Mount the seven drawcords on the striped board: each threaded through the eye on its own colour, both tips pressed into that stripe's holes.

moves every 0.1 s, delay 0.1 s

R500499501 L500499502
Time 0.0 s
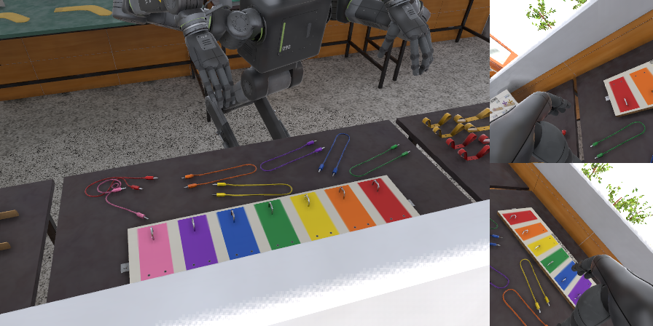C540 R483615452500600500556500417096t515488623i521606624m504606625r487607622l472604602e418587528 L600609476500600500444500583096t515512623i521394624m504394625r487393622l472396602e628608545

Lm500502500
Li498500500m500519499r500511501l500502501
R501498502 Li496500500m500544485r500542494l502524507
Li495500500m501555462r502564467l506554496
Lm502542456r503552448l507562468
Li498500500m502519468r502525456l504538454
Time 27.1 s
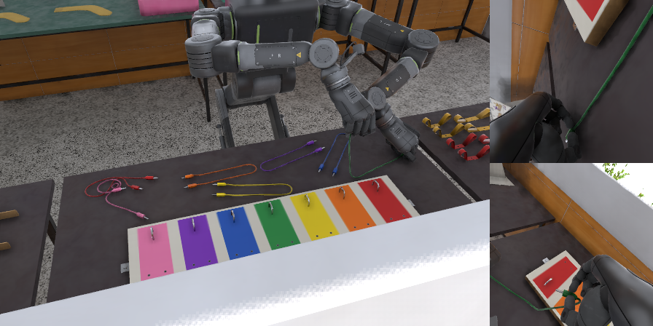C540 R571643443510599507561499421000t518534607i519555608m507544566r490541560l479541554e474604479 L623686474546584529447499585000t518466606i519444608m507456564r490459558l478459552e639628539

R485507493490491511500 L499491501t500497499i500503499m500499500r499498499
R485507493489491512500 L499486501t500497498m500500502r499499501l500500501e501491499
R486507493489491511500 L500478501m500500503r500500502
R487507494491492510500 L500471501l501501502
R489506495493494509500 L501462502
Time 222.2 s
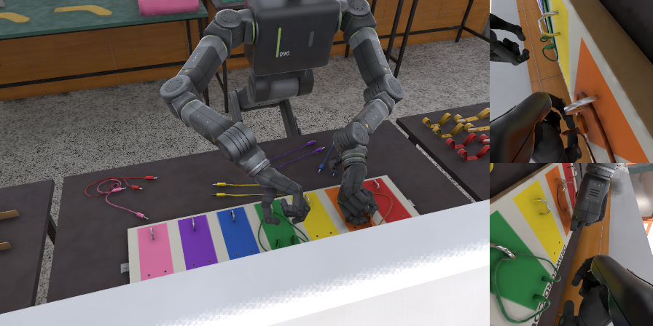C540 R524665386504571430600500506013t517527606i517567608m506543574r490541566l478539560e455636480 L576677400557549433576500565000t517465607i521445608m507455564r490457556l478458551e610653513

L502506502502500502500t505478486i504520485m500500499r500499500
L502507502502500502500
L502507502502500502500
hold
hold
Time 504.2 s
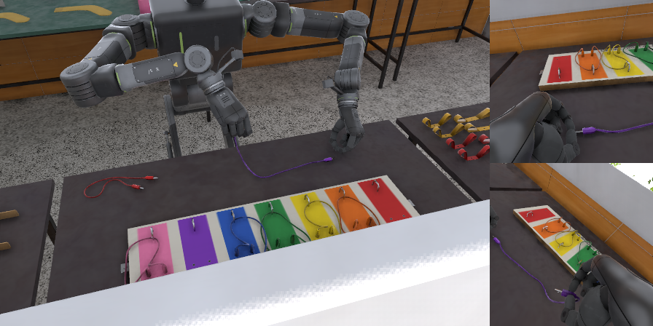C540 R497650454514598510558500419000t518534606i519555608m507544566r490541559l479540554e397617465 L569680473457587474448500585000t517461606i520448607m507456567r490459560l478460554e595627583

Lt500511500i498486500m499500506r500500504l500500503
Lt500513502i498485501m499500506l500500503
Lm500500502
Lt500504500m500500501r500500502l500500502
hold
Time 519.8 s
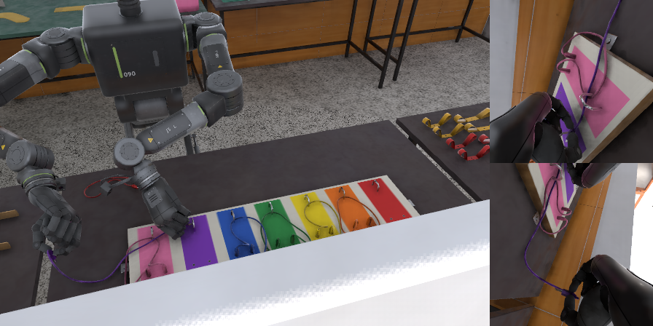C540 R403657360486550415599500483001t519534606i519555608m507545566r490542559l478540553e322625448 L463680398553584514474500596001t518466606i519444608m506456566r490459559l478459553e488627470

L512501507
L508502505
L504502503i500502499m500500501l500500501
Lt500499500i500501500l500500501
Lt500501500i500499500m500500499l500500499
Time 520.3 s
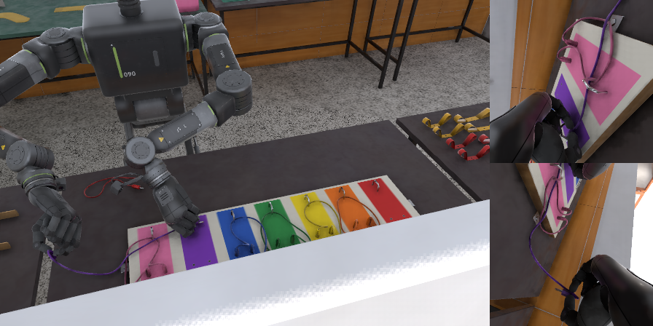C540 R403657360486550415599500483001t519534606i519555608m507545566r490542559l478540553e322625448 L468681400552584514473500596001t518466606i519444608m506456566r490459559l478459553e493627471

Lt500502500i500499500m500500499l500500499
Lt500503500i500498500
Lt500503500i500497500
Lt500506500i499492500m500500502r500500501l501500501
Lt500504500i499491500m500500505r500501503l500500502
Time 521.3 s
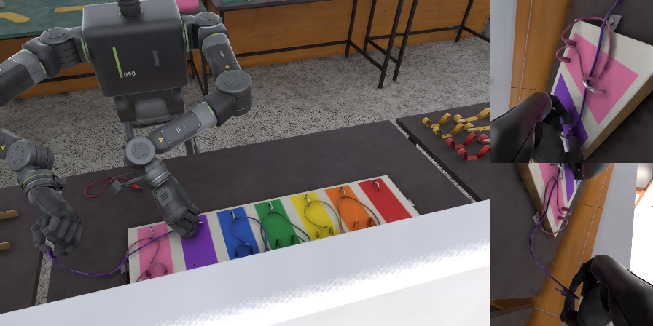C540 R403657360486550415599500483001t519534606i519555608m507545566r490542559l478540553e322626448 L467681401552584515473500596012t518472607i517433608m506456573r490460565l478461557e493627471

R510499505 L503474502498500506500i501504499m500500497r500500497l501499498
R518501508 L506481503497500512500t500498499i500503499r500500498l501500498e522491506
R524503509 L510489503496499516500t500499500i500501500
R525503509 L511494503495499518500t500502501i500498501m500500502r500500502l500500502
R524503509 L511497504495500519500t500503501i500497501l500500502
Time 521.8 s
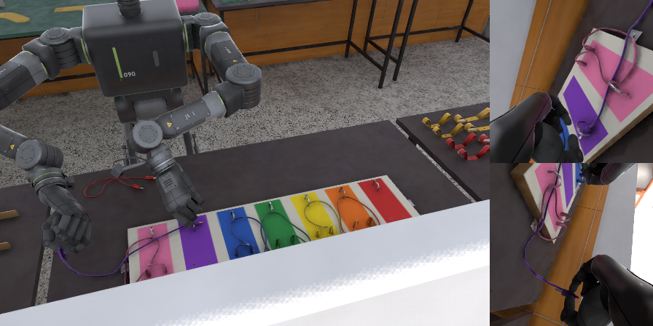C540 R408658362486550415599500483001t519534606i519555608m507545566r490542559l478540553e325627447 L469673401541591511473500596007t518469605i518437606m506456571r490460563l479461557e501624474

R522503509 L511498504495500519500t500504501i499497501m500500503r500500502
R514501507500499500500 L511498504495500519500t500502500m500500502l500500502
R506499503 L510498504495500519500t500502500r500500501l500500501
L510499505495500519500t500501500i500499500
R500499501 L510500504495500518500e524510521
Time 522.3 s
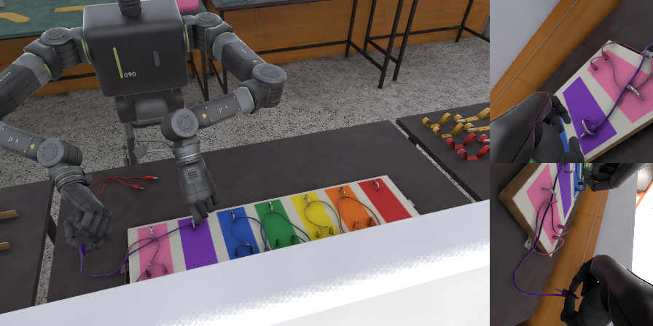C540 R417660365486550415599500484001t519534606i519555608m507545566r490542559l478540553e330630445 L473672402506600501473500596013t518473606i517434608m506456574r490460566l479461559e519630485

L509504503496500515500
L506507503497500511500
L503506502499500506500
hold
hold
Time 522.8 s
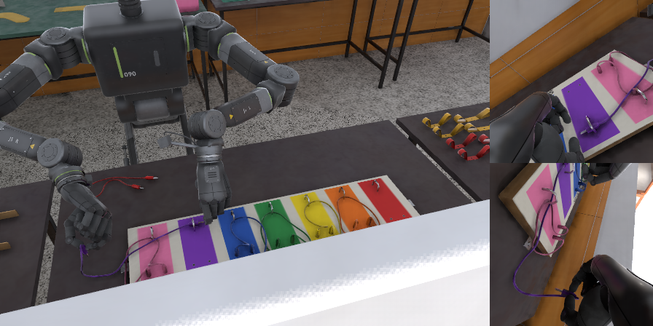C540 R417660365486550415599500484001t519534606i519555608m507545566r490542559l478540553e330630445 L475675403487599496473500596013t518473606i517433608m506456574r490459566l479461559e525633491

Rt500503499i501496498m500499501
hold
hold
hold
L499499501
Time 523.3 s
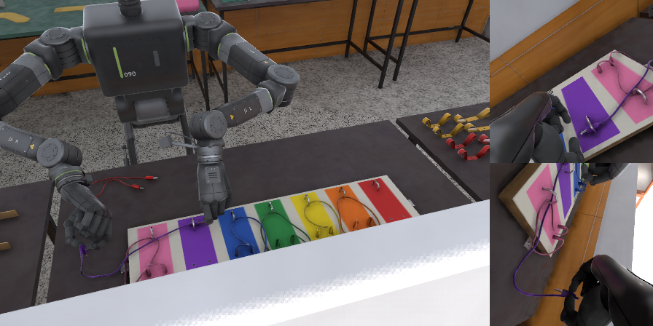C540 R417660365486550415599500484000t519534607i519555608m507544567r490542559l478540553e330630445 L475675403487599496473500596013t518473606i517433608m506456574r490459566l479461559e525633491

hold
hold
hold
L496502500498499505500t500499500i500501500
L493506499496498511500t500496499i501504499m500500498r500500498l500500498
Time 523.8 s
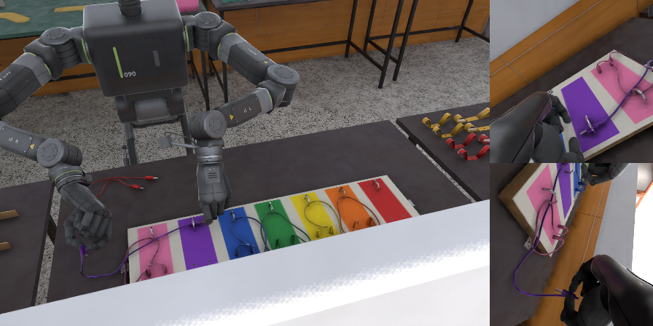C540 R417660365486550415599500484000t519534607i519555608m507544567r490542559l478540553e330630445 L475675403486599496473500596013t518473606i517433608m506456574r490459566l479461559e525633491

L492510498496497514500t500499500i500501500m499500500r500501500l501500500
L492510498496497513500t500497499i500503499m500500499r500500499l500500499
L493512498497498509500t500500501i500500501m500500501r500500501l500500501
L494513499t499500500i500502500
L496508500499499501500t500498499i500504499m500500499r500500499l500500499
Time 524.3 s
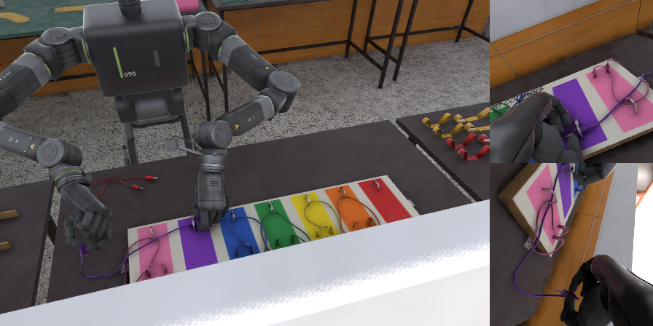C540 R417660365486550415599500484000t519534607i519555608m507544567r490542559l478540553e330630445 L470681401468594489469500595009t517470606i518436608m506457574r490460566l479461559e525641494

Lt500500501i499500500m500500501r500500501l500500501
L500499501t500500501i500499500
Lt500499501i500502501r500500501
Lt500495500i500505500
hold
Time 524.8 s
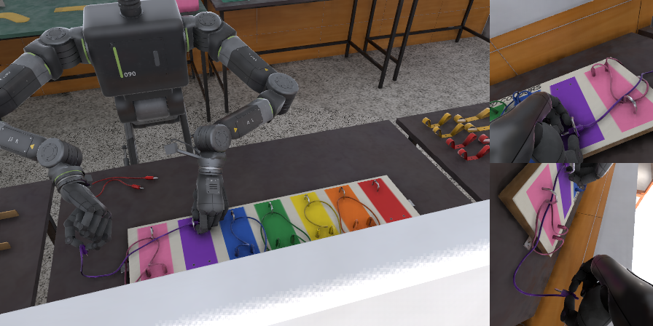C540 R417660365486550415599500484000t519534607i519555608m507544567r490542559l478540553e330630445 L470682401468594489468501595007t517469607i518438608m506457574r490460566l478461560e525642494

Lt500497500i501505500
Lt501502500i501505500
Lt500503500i500505500
Lt500501499i500501499
Lt500497498i500502498m500500498r500500498l501500498
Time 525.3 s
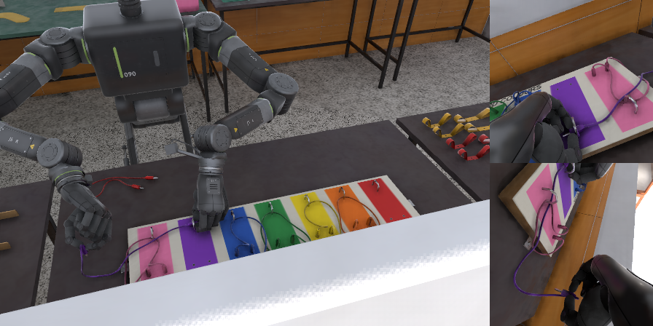C540 R417660365486550415599500484000t519534607i519555608m507544567r490542559l478540553e330630445 L470682401468594489468501595002t517468607i519444608m506457574r490460566l478461560e525642494

Lt500497498i500501498m500500497r500500497l501500497
Lt500497499i500502499m500500497r500500497
Lm500500497r500500497l500500497
Li500503499m500500497r500500497
Lm500500497l500499498
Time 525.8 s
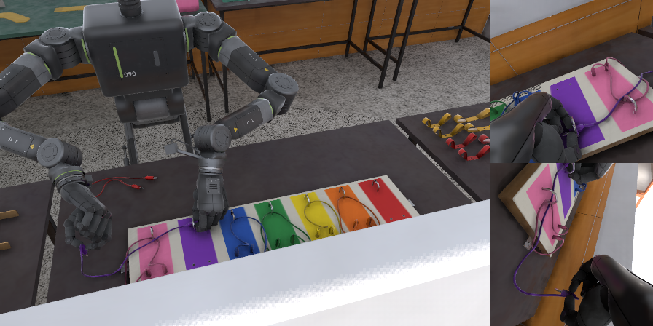C540 R417660365486550415599500484000t519534607i519555608m507544567r490542559l478540553e330630445 L470682401468594489468501595000t517465606i519444607m506456570r490460562l479461556e525642494

Lt501498500i501504499m500500497r500499498l500499498
Lt501497499m500500497
Li501504498m500499498r500499498l500499498
L500498501
L501498501i500503498
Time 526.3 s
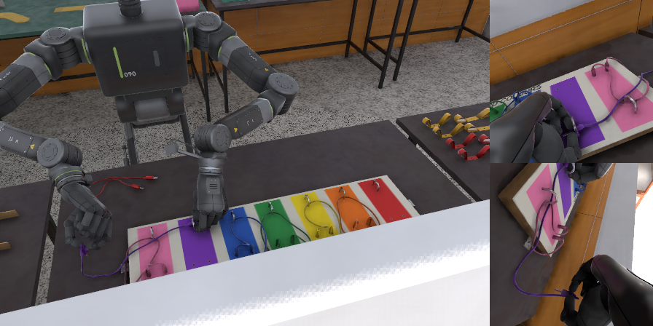C540 R417660365486550415599500484000t519534607i519555608m507544567r490542559l478540553e330630445 L470682401468594489468501595000t518465606i519445608m507456566r490459559l478459553e525642494

L502497501501500501500
L502496502l500500501
L504496502
L506498502
L509498501500502500500t500497499
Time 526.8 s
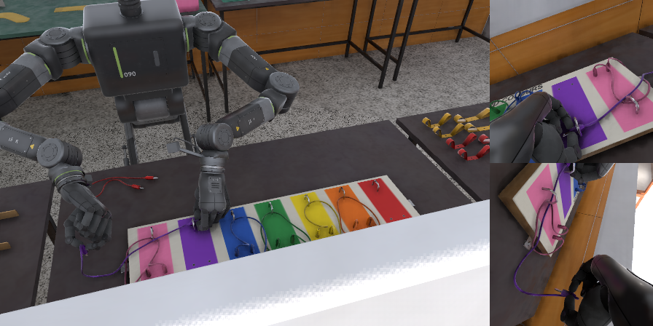C540 R417660365486550415599500484000t519534607i519555608m507544567r490542559l478540553e330630445 L471681401467594490468499595000t518465606i519445608m507456566r490459559l478459554e526641495

L510498500500505500500i501504498
L512497495500509500500r499499500
L514497487500513500500l501500499e500491496
L515496481499514500500m500500499r500499499
L515496479499513500500t500496499
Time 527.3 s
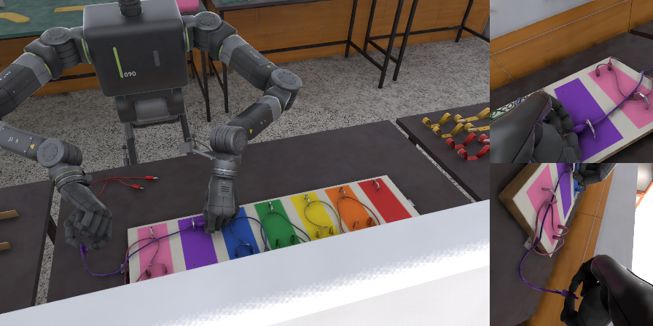C540 R417660365486550415599500484000t519534607i519555608m507544567r490542559l478540553e330630445 L477680398466594495482499598000t518465606i519445608m507456566r490458559l478459553e527639495

L515497480499508500500t500496498i501505497m500500498l500500499
L515499482500501500500t500495498i501506497r500499498l500499499
L514503487500497500500i501506496m500500498l500499498
L512506491500496500500t501494497
L509506496t500497499i500503498l500501500
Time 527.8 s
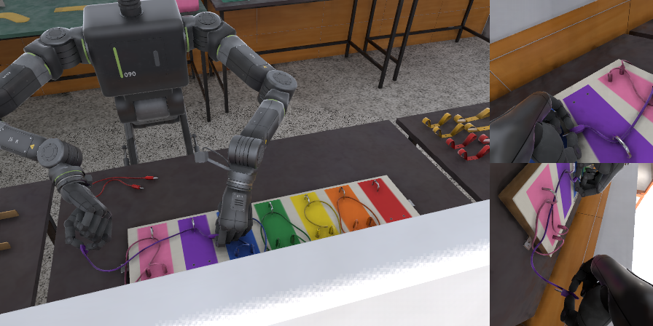C540 R417660365486550415599500484000t519534607i519555608m507544567r490542559l478540553e330630445 L484681389465594497489499599000t517465606i519445608m507455564r490457557l478458551e523638491

Lt499500500i501500500m500500501r500500501l500501501
Lt500501500i500499500
Lt500502500i500498500
Lt500503501i499497500
Lt500504501i500497500
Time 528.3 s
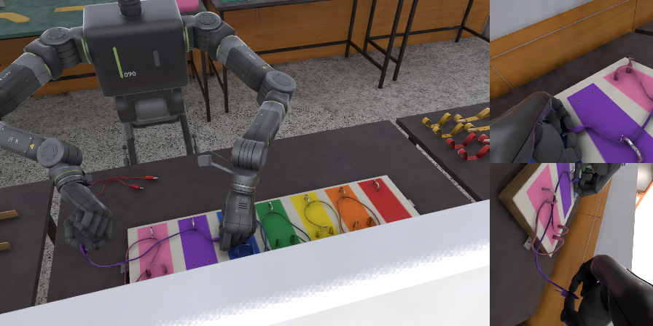C540 R417660365486550415599500484000t519534607i519555608m507544567r490542559l478540553e330630445 L486682388466594496487499599003t517467606i519443608m507455564r490457557l478459552e522638490

Lt500506501i499492500m500501504r500502503l501501502
Lt500507501m500500506r500502504l501502503
Lm500501507r500501503l501501505
Lt500503500m500500506r500502503
Lr500502503l500500503
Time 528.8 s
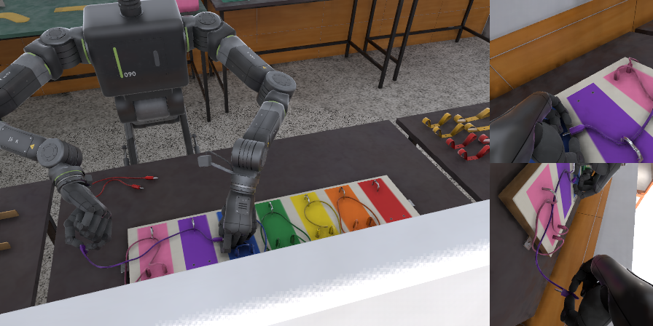C540 R417660365486550415599500484000t519534607i519555608m507544567r490542559l478540553e330630445 L486682388466594496487499599013t517474607i518435608m507456571r490459561l479461556e522638490

Li500501500r500501503
Lm500500501l500500502
Lt500498500r500499503
Lt500497499i500503499r500499501
L500497501t500497499m500500497r499499498l500500498
L500485501t500497499
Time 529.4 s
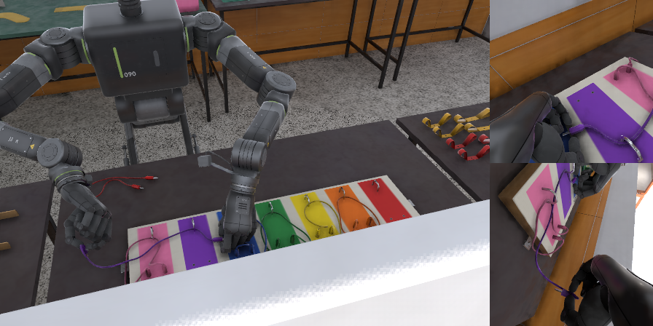C540 R417660365486550415599500484000t519534607i519555608m507544567r490542559l478540553e330630445 L486682388466594496487499599011t518472606i518437608m507457574r491460565l479461559e522638490

L500472501499500499500t500499500i500498500m500500501r500500501l500500501
L502465501498502497500r500500502l500500502
R502499502 L506467501497505495500t500500501e504482498
R515499505 L511476501495509492500r500500501
R531500509 L513485501494512489500
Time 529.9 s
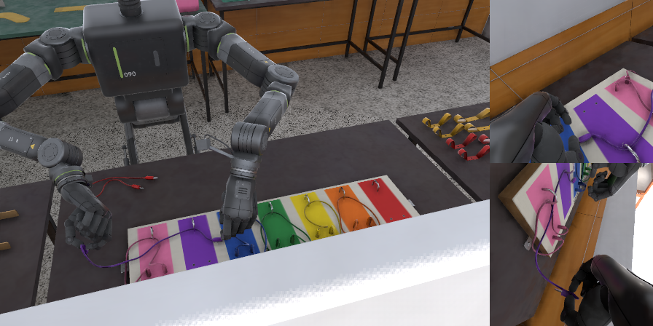C540 R417660366486550415599500484000t519534607i519555608m507544567r490542559l478540553e330630445 L488669388470595495492503600010t518471606i518436607m507457574r490459565l478461560e524633490

R542500512 L514494501493513487500
R546500514e537504489 L515496500493513487500t500501500i500499501
R546499514e539503490 L514498500493513487500
R546499515499501500500e541503492 L513497501493513487500i500499500
R546499514 L513498501493513487500
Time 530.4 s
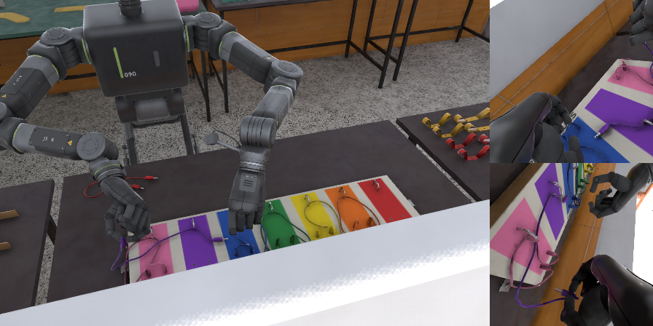C540 R441660372486550415599500484000t518534607i519555608m507544567r490542559l478540553e349632440 L496667388492599487519514597011t518471607i518435608m507457574r490460566l478461560e527630492

R546500514 L513498501493513487500
R546501512 L513499501493513487500
R544502509 L512498500493513487500
R538507500 L513498500493513487500
R530512490 L512498501493513488500t500501500
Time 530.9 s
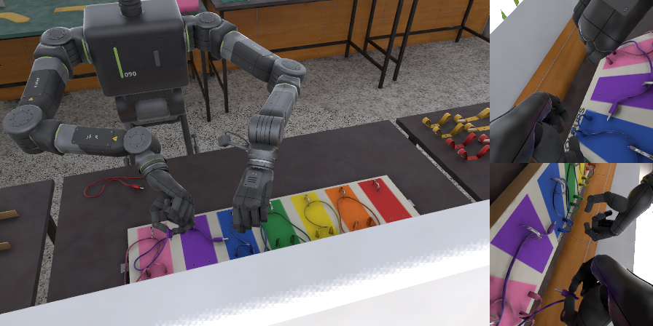C540 R462661377485550415599500483000t518534607i519555608m507544567r490542559l478540553e367634439 L503667387509597477541518589011t518471607i518434608m507457574r490460566l478461560e529630495

R521516483t500504498 L512498501493513488500
R515518481t500505498 L511498501493513487500
R507520486i501495498m500501499r500500499l500501499 L512499501493513487500
R503520493t500506497i501495497m500501498r500501498 L512499501493513487500i500499500
R499514498t500507497i501494497m500500497l500501498 L512498501493513487500
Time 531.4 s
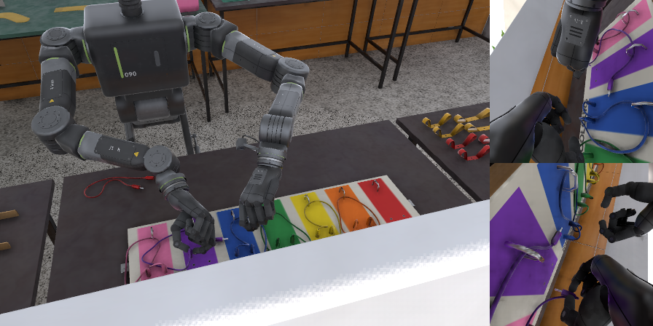C540 R471672370485550415599500483000t518534607i519555608m507544566r490542558l478541553e382638443 L511666387524589460566515573012t518472607i518434608m507457574r490460566l478461560e532631498

Rt500505498i500496498m500500498r499501498 L512497501493513487500
Rt500504498m499500500r499500500l501500500 L513498501493513487500
Rm500500502r500499501l501499501 L513499501493513487500i499499500
Rr500499502l501499502 L513499501493512488500
L512498501494511489500t500501500
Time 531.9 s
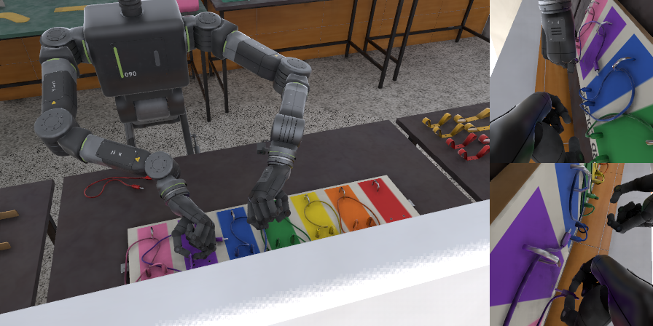C540 R471673369485550414599500483000t518534607i519555609m506544565r490542558l479541552e382639443 L518666386531578446582507557012t518472607i517433608m507457574r490460566l478461560e534632501

L510498501495509491500
L506498500496507493500
L503499500498504496500
hold
hold
